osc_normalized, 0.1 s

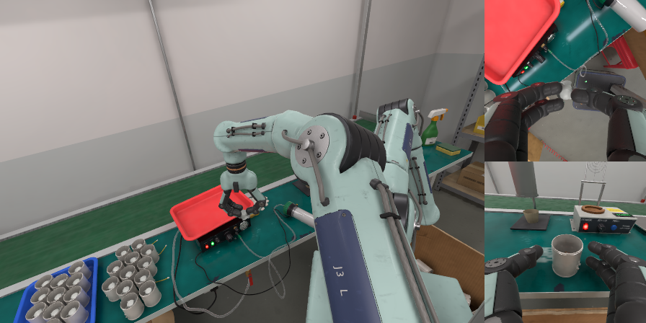R 17 -750 41, 63 -70 -34, -74 -67 0, 80, tips 0 -52 176, 15 51 178, -15 51 178. L 420 -328 228, 0 0 -100, -98 -18 0, 12, tips 0 21 159, 15 -14 160, -15 -13 160. Camera 165 200 764, 35 -79 -50, -93 -34 -12

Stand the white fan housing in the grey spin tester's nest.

[0.000, 0.000, 0.000, 0.000, 0.000, 0.000, -0.06, 0.000, 0.000, 0.000, 0.000, 0.000, 0.000, 0.000, 0.000, 0.000, 0.000, 0.000, 0.000, 0.000, 0.000, 0.000, 1.00, 0.000, 0.000, 0.000, 0.000, 0.000, 0.000, 0.000, 0.000, 0.000]
